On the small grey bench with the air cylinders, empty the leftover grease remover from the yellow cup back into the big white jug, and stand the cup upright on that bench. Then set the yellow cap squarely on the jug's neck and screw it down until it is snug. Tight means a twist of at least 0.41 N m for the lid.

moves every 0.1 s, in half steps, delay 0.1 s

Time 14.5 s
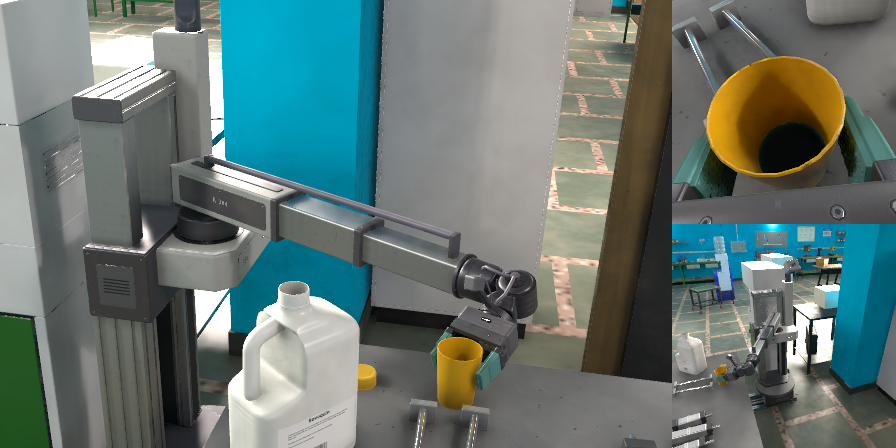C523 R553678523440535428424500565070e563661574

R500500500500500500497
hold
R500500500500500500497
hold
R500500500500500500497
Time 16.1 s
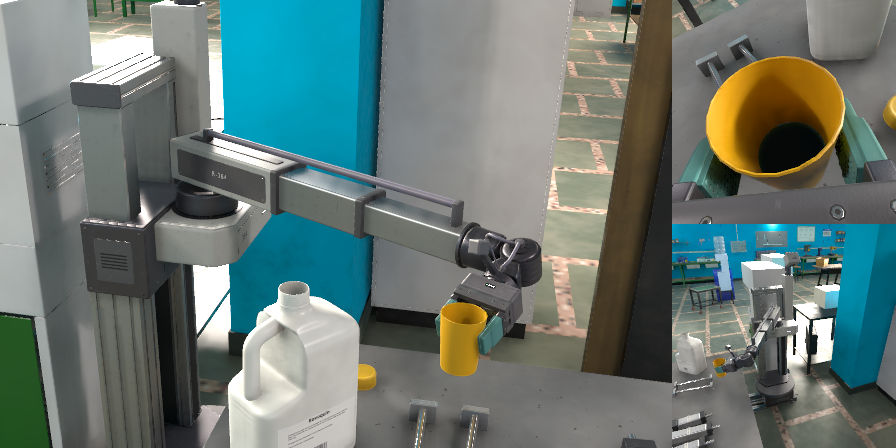C523 R553661523439533428424500565066e563646574

R500448500e500452500
R500448500e500452500
R500444500e500452502
R500442500e500452502
R500444500e500452502
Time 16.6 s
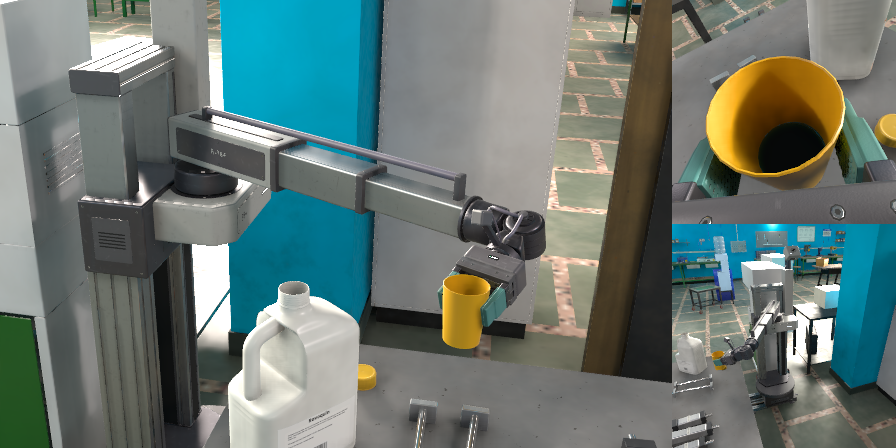C523 R553648523439533428424500565066e563633574

R500446500e500452500
R500446500e500452500
R500446500e500452500
R500444500e500452502
R500446500e500452500
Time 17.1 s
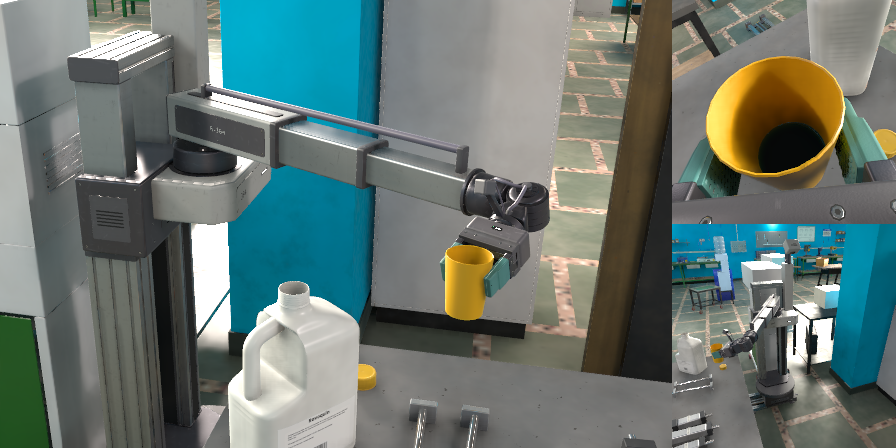C523 R553636523439533428424500565066e563621574

R500446500e500452500
R500446500e500452502
R500446500e500452502
R500446502e500452502
R500448502e500452502
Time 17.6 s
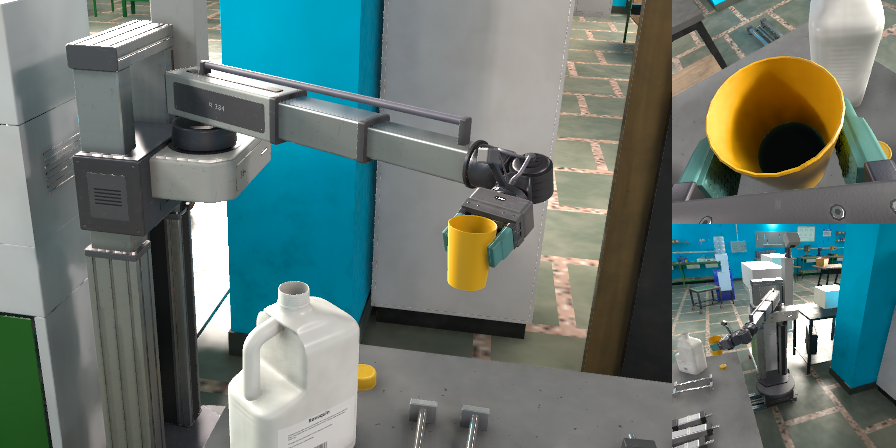C523 R553623523439533428424500565066e563608574

R500452500e500452500
R500460500e498454498
R500472500e498466498
R500484500e500482500
hold
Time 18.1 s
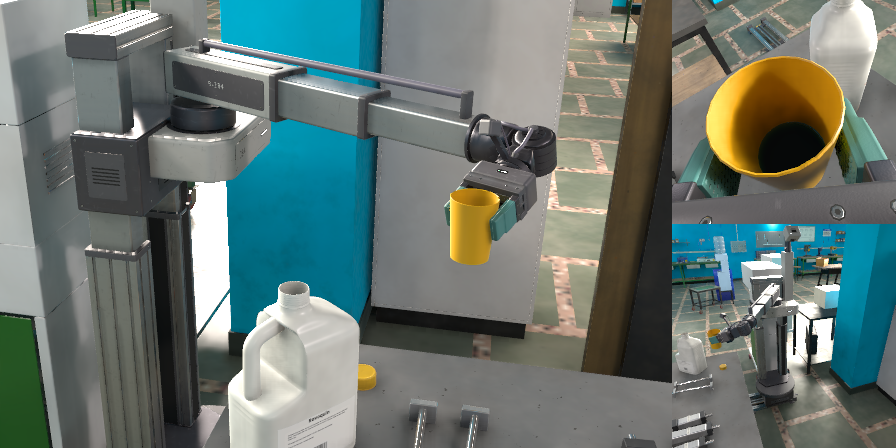C523 R553613523440535428424500565066e563597574

hold
hold
R492498492498498500500
R480496482496494498500
R462490466490490496500
R444488450486484492500
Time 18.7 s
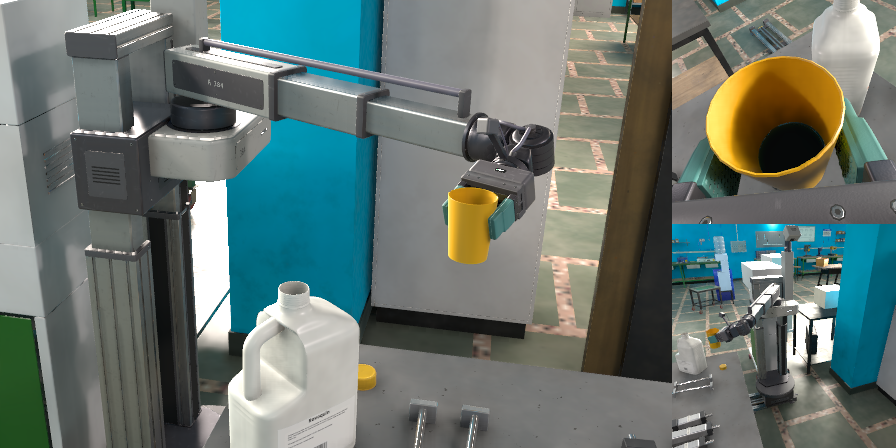C523 R551613521441534427422501563066e561596573

R430488435482480488500
R421488427482476482500
R421494427482474476500
R421498431486474470500
R424504437490476468500
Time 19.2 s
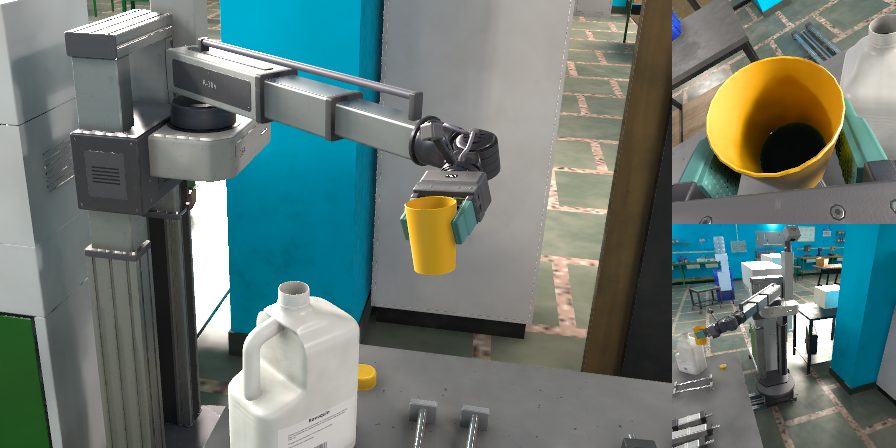C523 R534610505459529414414520548066e538596566

R426508443494478466500
R426512447498480464500
R426516453502482464500
R434516463506486470500
R444514472506488476500
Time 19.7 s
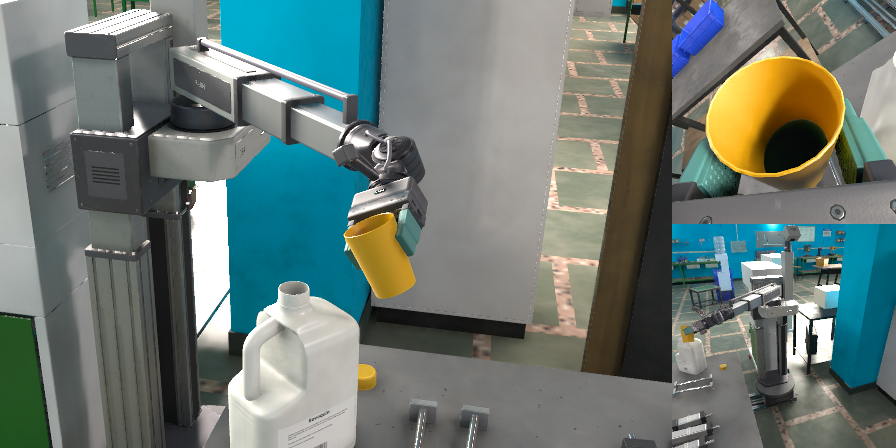C523 R516613491484534407417546531066e510596558

R462510482506492482500
R474508488504496488500
hold
hold
hold
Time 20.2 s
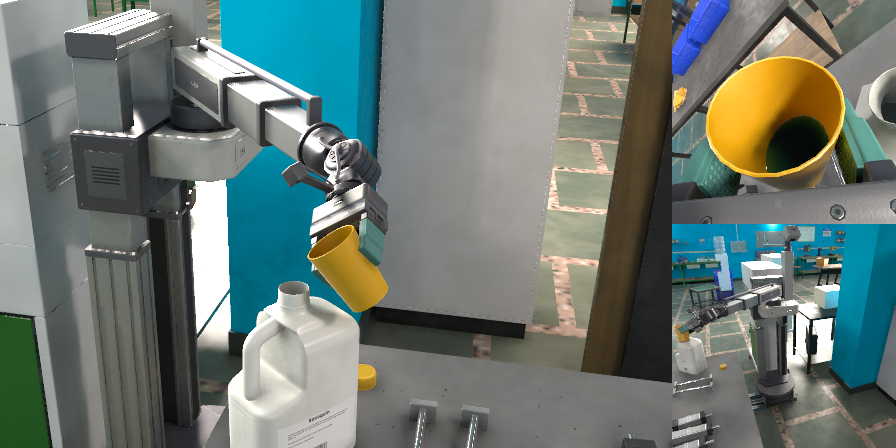C523 R507615487495539408422556528066e498596554

R496500500500504494500
R494500498500506484500
R490500498498510474500
R488498498498514468500
R488498498498516466500
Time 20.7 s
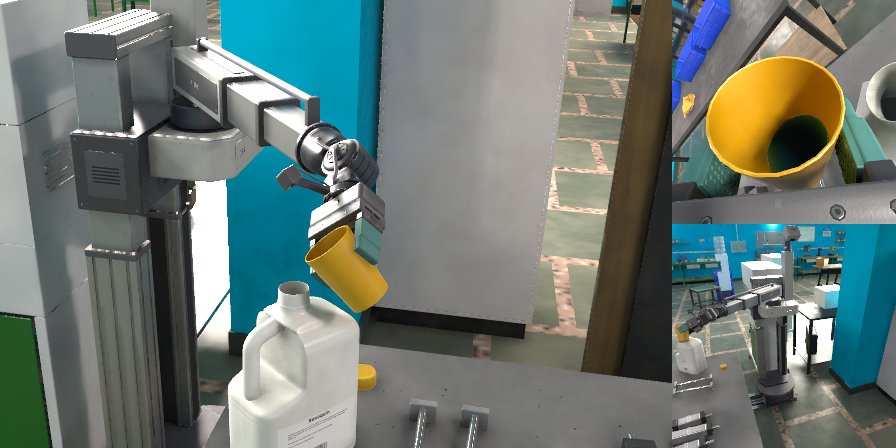C523 R506615487495539408429564531066e497596554

R488498498498514466500
R488498496496514464500
R488496496496514464500
R492494496496514468500
R494494498494512470500
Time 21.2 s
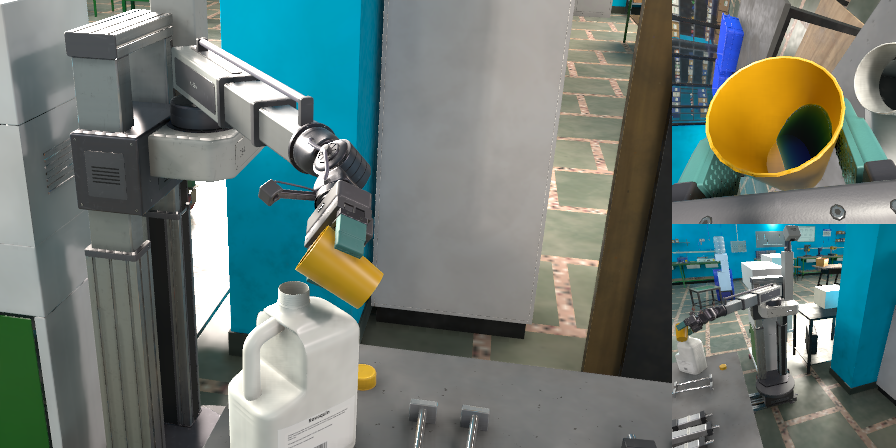C523 R503615486495538408457582536066e494596553

R494494498494512474500
R494496498496510476500
R496494498496508480500
R496496500498506484500
R496496500498506488500
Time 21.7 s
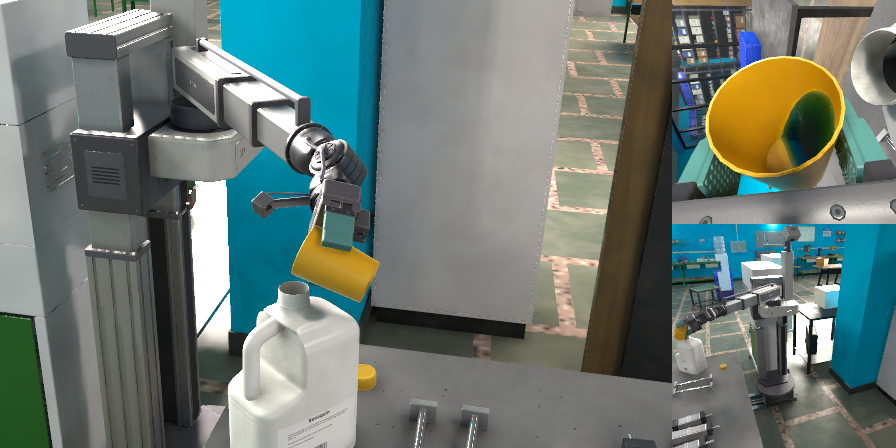C523 R502614485495536407480591536066e493596553

R496496500498504488500
R498496500498504488500
R498496500498504490500
R498498500498504492500
R498498500498502492500
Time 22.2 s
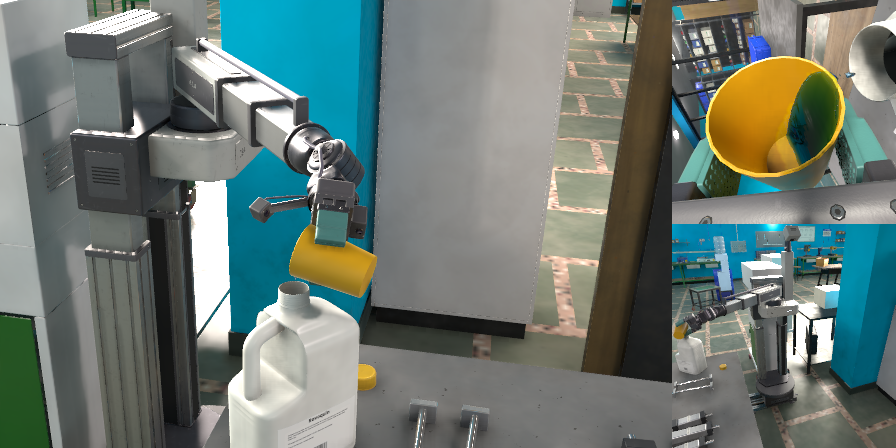C523 R501613485495534406491593535066e493596553

R498498500498502490500
R498498500498504490500
R498498500498504490500
R498498500500502492500
R496498500498502492500
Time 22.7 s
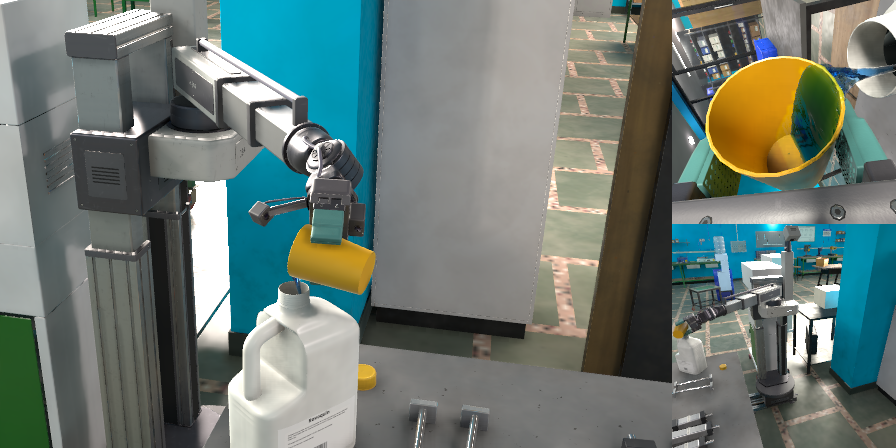C523 R500612485495533406499594533066e492596554

R496498500498504492500
R498498500498504490497
R498498500500504490500
R496498500500504490500
R496498500498504490500
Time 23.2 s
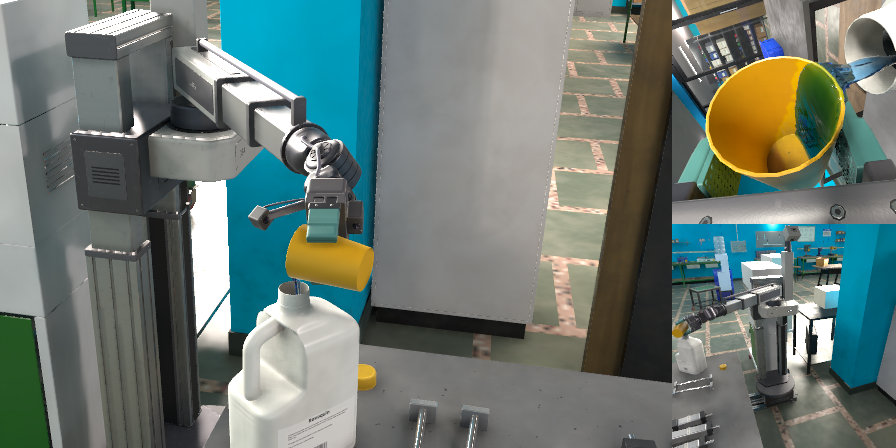C523 R500612485495533406508594532066e492596554

R496498500498504488500
R496498500498504488497
R496498500498504488500
R496498500498504488500
R496498500496504488500
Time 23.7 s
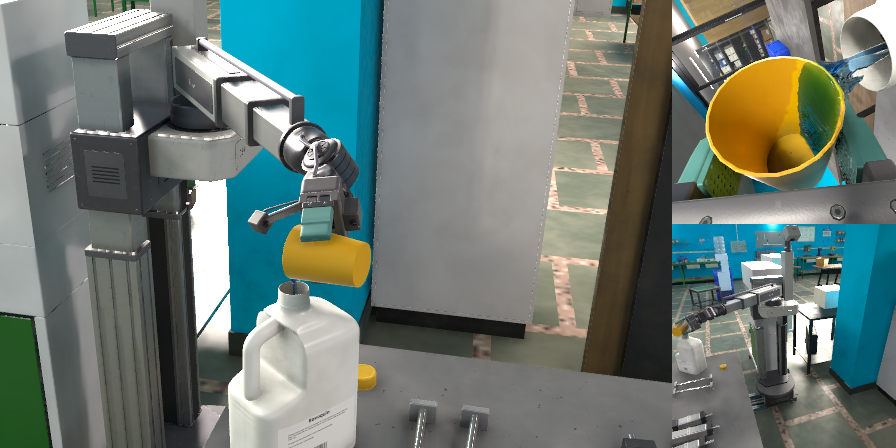C523 R499611485495532405518593531066e491596554

R494496500496504486497
R494496500498504484500
R494496500498506482500
R494496500498506482500
R492498500496506480497
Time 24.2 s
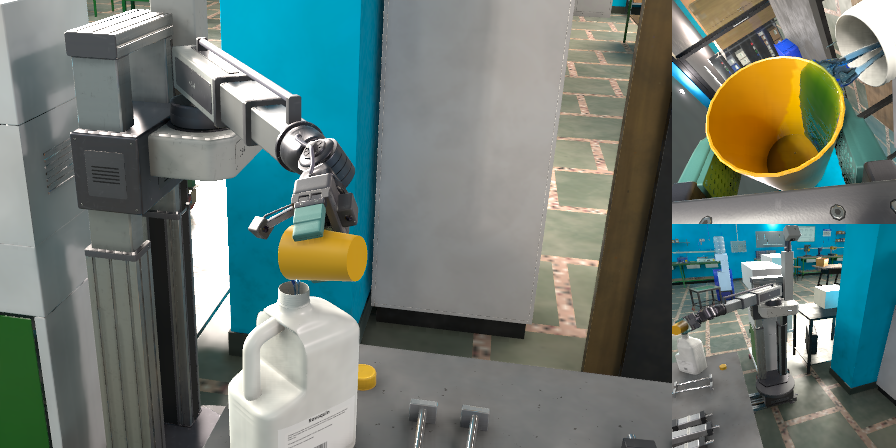C523 R497611485495531405531591528066e489596554

R490498500496506476500
R490496502496508474500
R490496502496508474500
R492496502496508474497
R492496502496508474500
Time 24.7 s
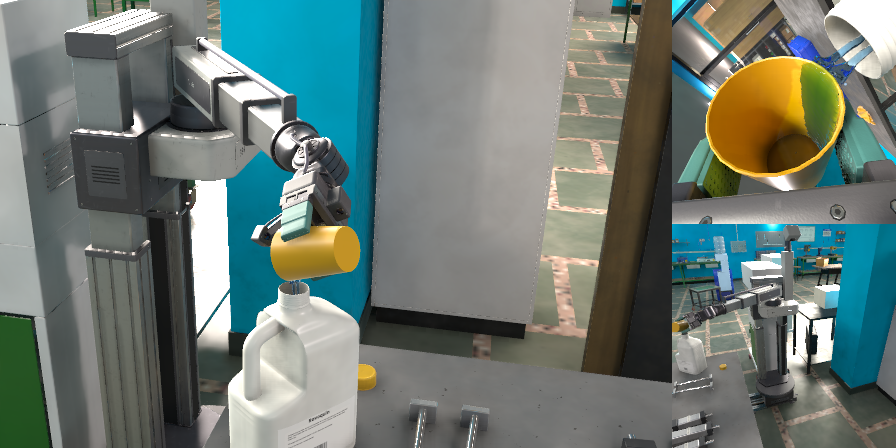C523 R495610485495529404551583523066e487596555

R492498502496506478500
R496498502498504488500
R498500500
hold
R500500500500500500500
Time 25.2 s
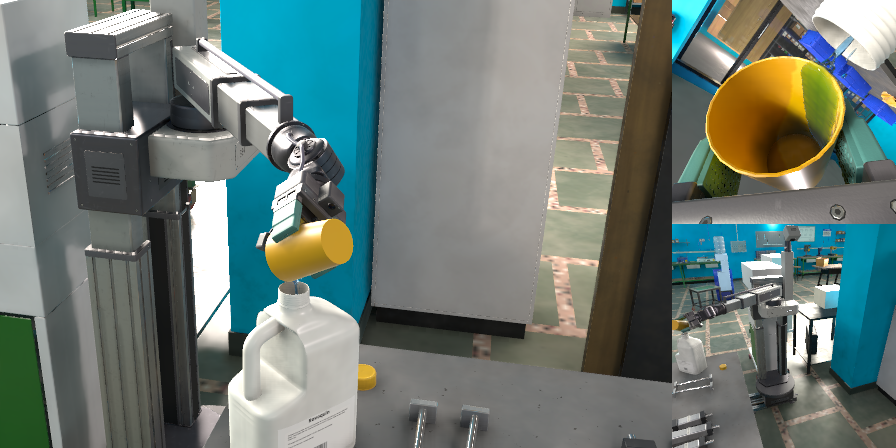C523 R494609486495527404564575518066e486596555

hold
hold
hold
hold
hold
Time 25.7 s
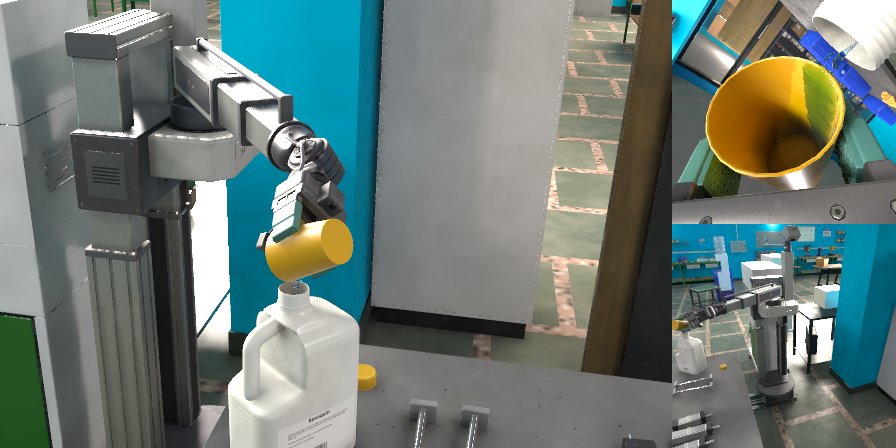C523 R494609486495527404564575518066e486596555

hold
hold
hold
hold
hold
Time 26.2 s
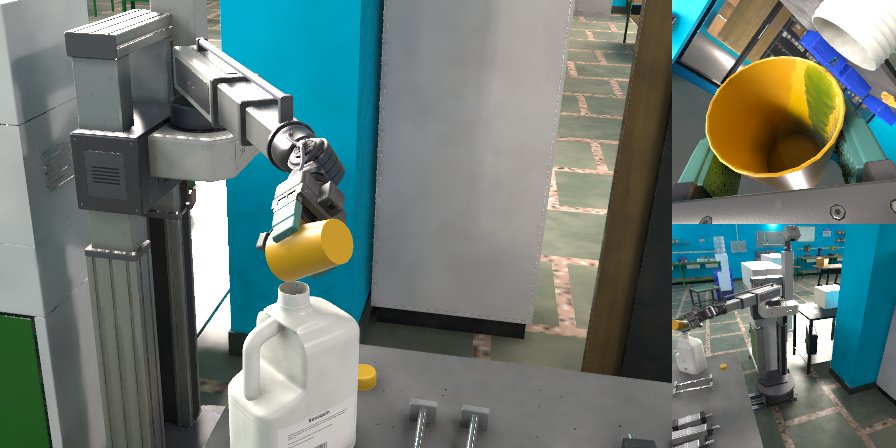C523 R494609486495527404564575518066e486596555

hold
hold
hold
hold
hold
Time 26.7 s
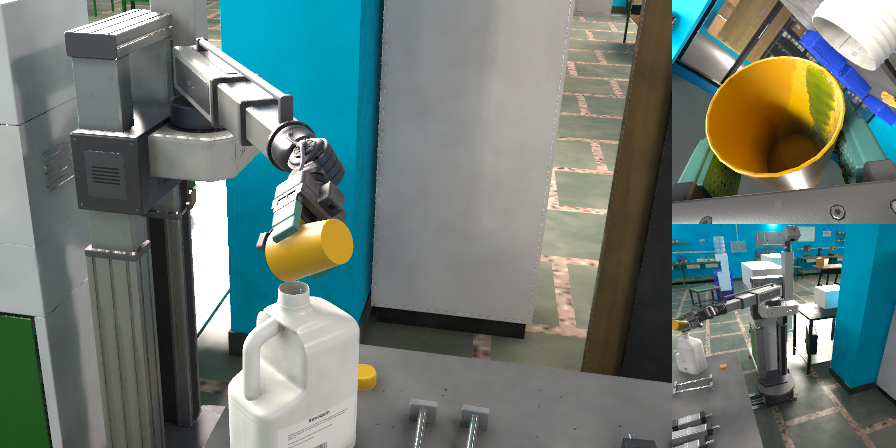C523 R494609486495527404564575518066e486596555

hold
hold
hold
hold
hold
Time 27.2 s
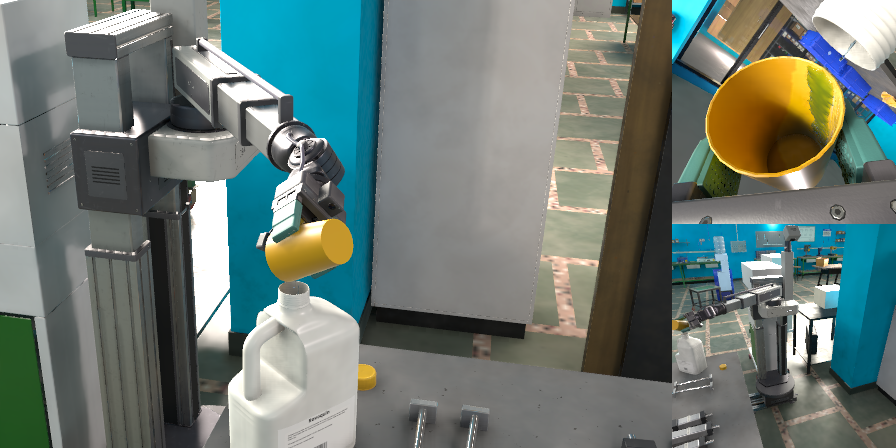C523 R494609486495527404564575518066e486596555

hold
R500500500502494524500
R500500500502486550500
R500498500503478578500
R500498500505472594500
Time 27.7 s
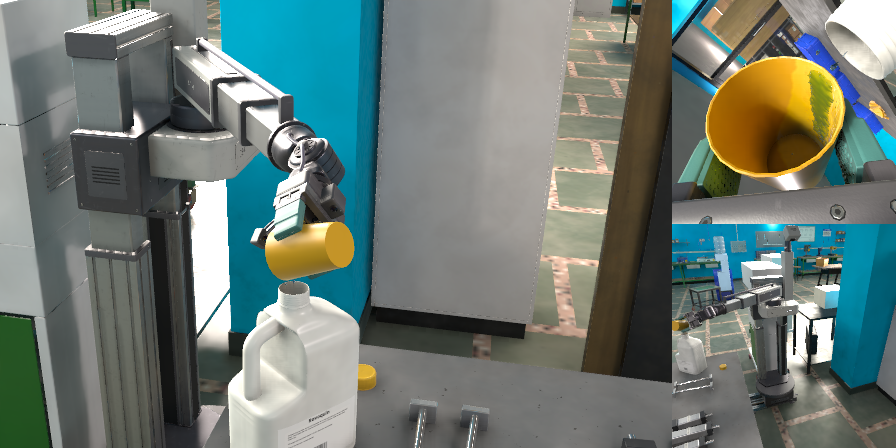C523 R494609486495527404550584521066e486596555

R500500500505472600500
R500500500505472596500
R500500500503476582500
R502500500503482566500
R510502506504490544500
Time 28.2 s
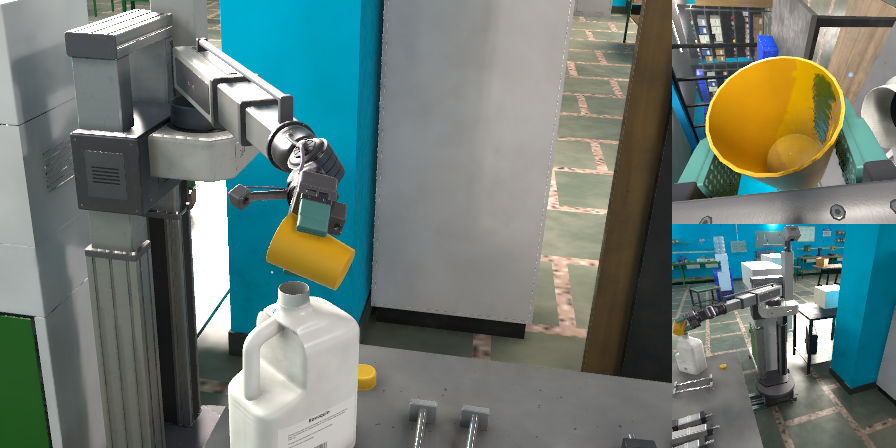C523 R494609485495527404470591527066e486596555

R526506512506498526500
R548512524510504522500
R566516535514506528500
R578518543516506534500
R582516547518508536500
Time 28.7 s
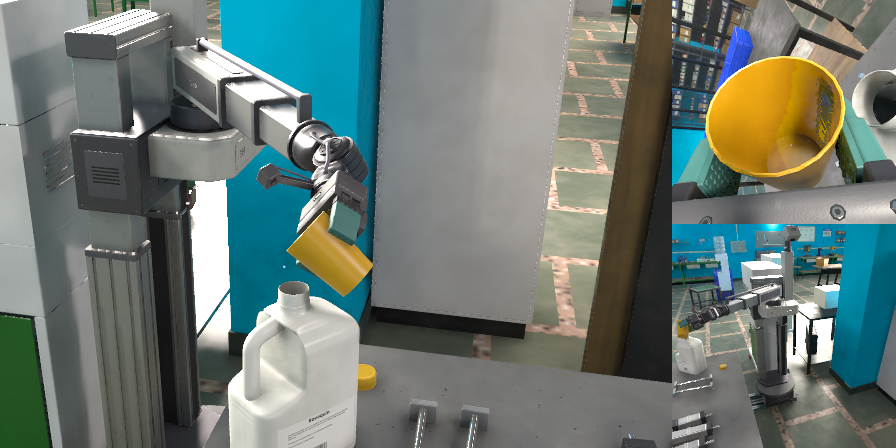C523 R502612490488532406444576532066e496596558

R582514547518508536500
R582512547518508536500
R580508549518508536500
R582504551518510536500
R582502553516512536500
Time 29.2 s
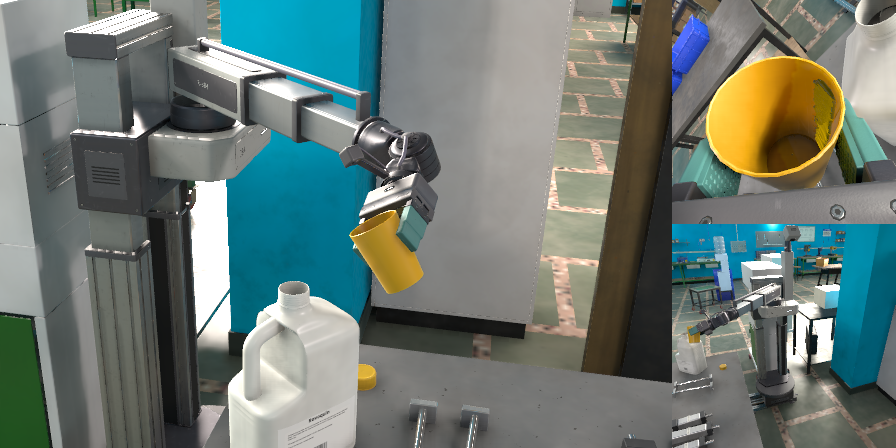C523 R522615502471539412426549546066e521596564

R580500553516512536500
R578498553516512536500
R578496555516512534500
R574494553516512532500
R564492546512512528500
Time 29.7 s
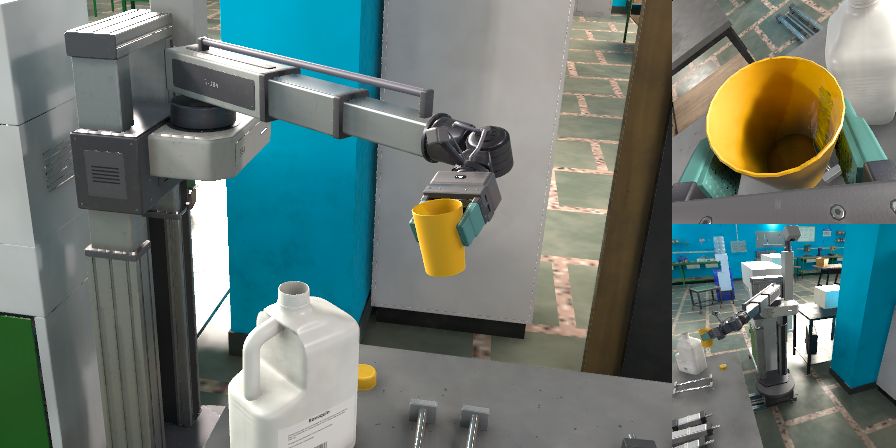C523 R542614515451538422421517559066e548596571

R544494532508510520500
R528496520506506512500
R512498508
hold
R500500500
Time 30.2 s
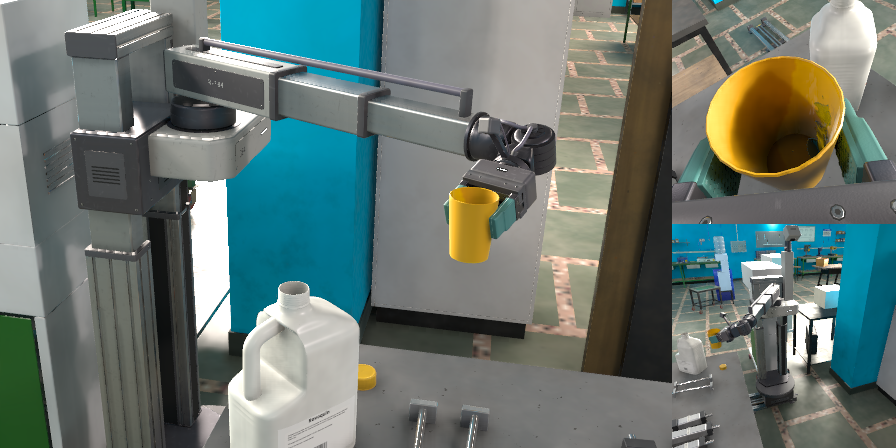C523 R553613523440535428424500564066e563596574

hold
hold
hold
hold
hold
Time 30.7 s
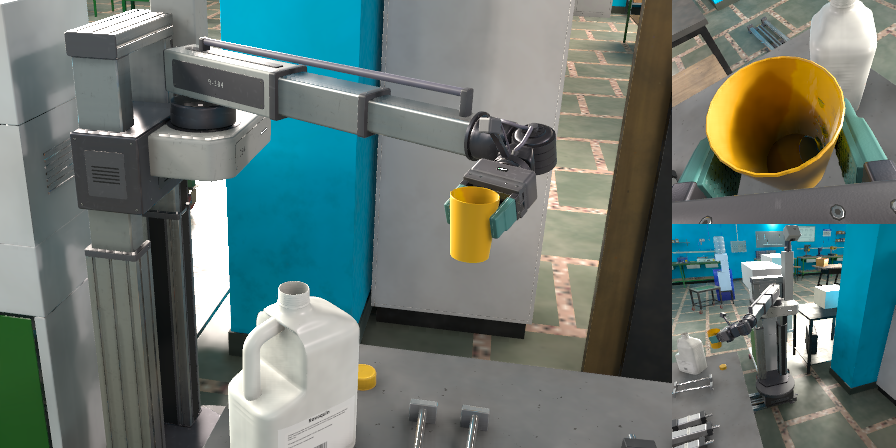C523 R553613523440535428424500564066e563596574

hold
hold
R500502500
R500510500e502510500
R500520500e502522500
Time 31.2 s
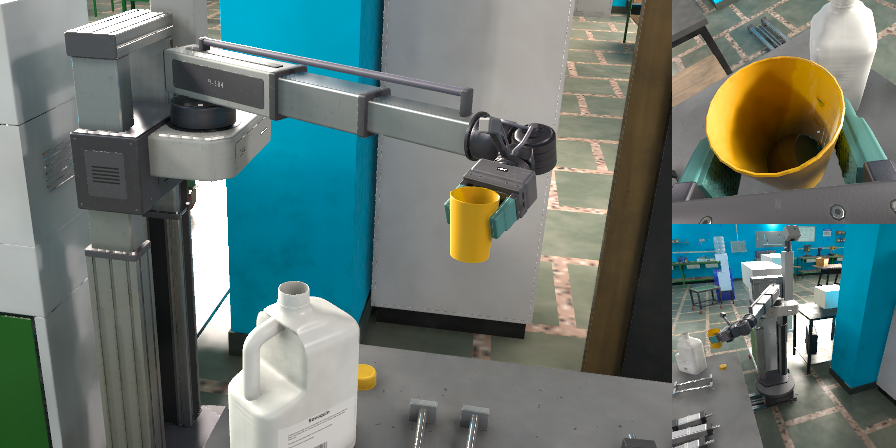C523 R553613523440535428423500564066e563596574

R500530500e502532500
R500538500e502538498
R500548500e502544498
R500558500e500548498
R500558500e500548498
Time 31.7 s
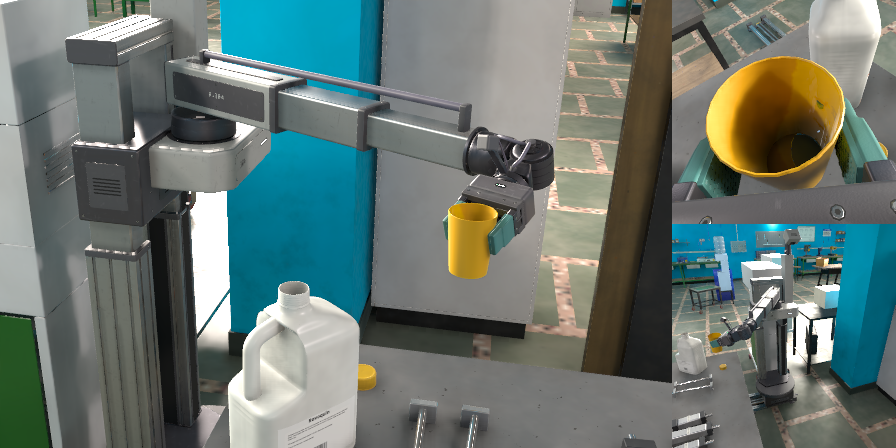C523 R553621523440535428423500564066e563604574

R500556500e500548498
R500556500e502548498
R500554500e502548498
R500556500e502548498
R500554500e502548498
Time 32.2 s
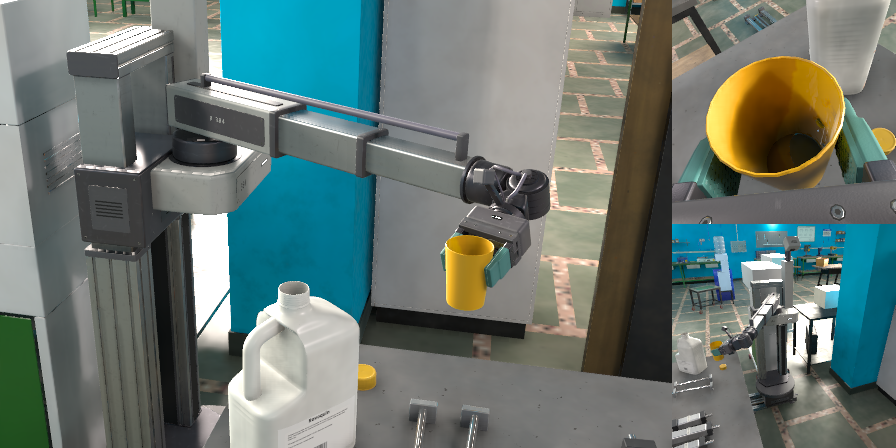C523 R553634523440537429423500564066e563616574

R500554500e502548498
R500554500e502548500
R500554500e502548500
R500554500e502548498
R500554500e502548500
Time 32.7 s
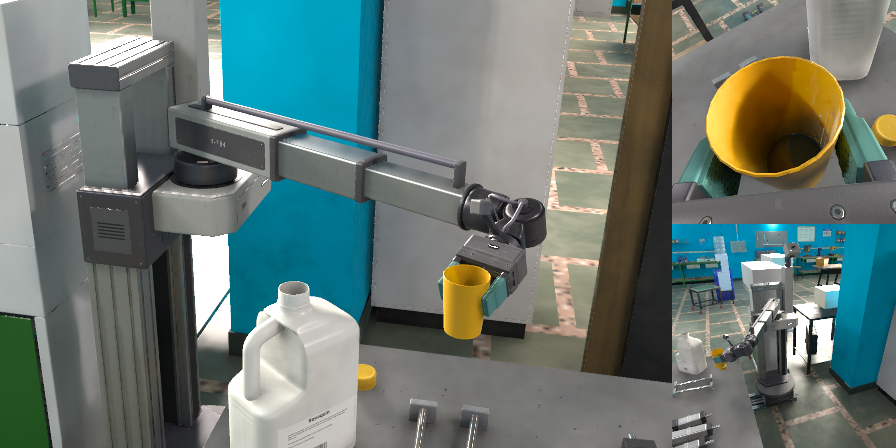C523 R553647523440537429423500564066e563629574

R500556500e502548498
R500554500e502548500
R500554500e502548498
R500554500e502548500
R500554500e502548500
